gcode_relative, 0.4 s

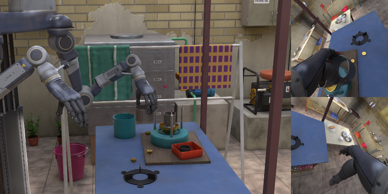R 463 -204 331, 0 0 -100, 100 0 0, 96, tips 15 -12 123, 21 106 124, 4 106 125, -13 107 122, -28 104 102. L 429 369 214, 0 0 -100, -88 47 0, 81, tips 16 1 124, 21 -95 125, 4 -96 125, -13 -90 121, -28 -91 109. Base. Camera 1268 -1162 735, -46 85 -26, 88 48 -1

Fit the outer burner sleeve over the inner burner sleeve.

T1 G91 G1 X0.0 Y0.3 Z0.1
T2 G91 G1 X42.2 Y70.3 Z37.1 A0.1 B0.2 C1.5 S66.4
